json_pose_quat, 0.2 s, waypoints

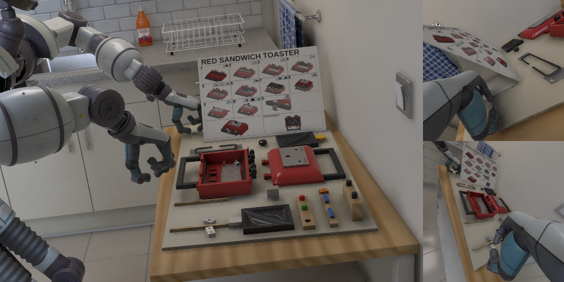R 516 -342 181, 0 0 -100, 75 67 0, 3, tips 24 41 134, 27 75 135, 9 54 93. L 559 414 18, 11 1 -99, -99 -9 -11, 9, tips 24 -38 133, 26 -79 135, 8 -54 93. Base. Camera 740 -1639 754, -6 93 -35, 99 2 -11
{"right": {"position": [0.516, -0.342, 0.181], "rotation": [0.001, 0.408, 0.913, -0.002], "gripper": 0.003, "thumb": [0.024, 0.041, 0.134], "index": [0.027, 0.075, 0.135], "middle": [0.009, 0.054, 0.093]}, "left": {"position": [0.559, 0.414, 0.018], "rotation": [0.040, -0.737, 0.674, -0.038], "gripper": 0.009, "thumb": [0.024, -0.038, 0.133], "index": [0.026, -0.079, 0.135], "middle": [0.008, -0.054, 0.093]}, "base": [0.000, 0.000, 0.000]}

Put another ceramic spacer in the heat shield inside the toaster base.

{"right": {"position": [0.516, -0.343, 0.181], "rotation": [0.003, 0.408, 0.913, -0.001], "thumb": [0.025, 0.041, 0.134], "index": [0.026, 0.076, 0.135], "middle": [0.009, 0.054, 0.092]}, "left": {"position": [0.559, 0.415, 0.016], "rotation": [0.040, -0.733, 0.678, -0.034], "index": [0.026, -0.080, 0.135]}}
